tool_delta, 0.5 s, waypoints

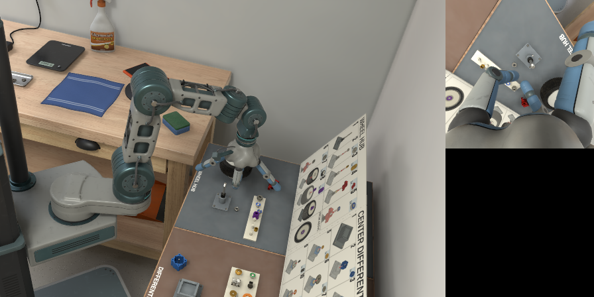R 173 1029 1111, -1 100 0, 22 0 97, 11, tips 0 -15 157, 124 0 138, 0 15 157, -124 0 138. Base. Camera 1143, 8 63 77, 99 -12 0

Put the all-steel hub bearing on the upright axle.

R481496556500499442498t500501500i500500500m500499500r500500500 B500500500
